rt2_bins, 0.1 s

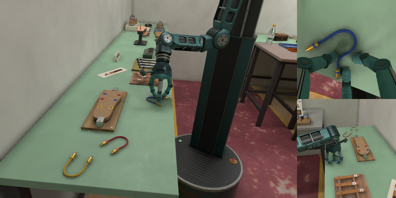R 373 -190 16, 0 0 -100, -91 -41 0, 31, tips 0 -29 153, 18 10 153, -19 11 153. Base. Camera 1186 183 458, -78 -41 -46, -49 87 6

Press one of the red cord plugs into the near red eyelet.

0 128 128 128 128 128 128 215 128 134 129 129 128 128 128 128 128 128 128 128
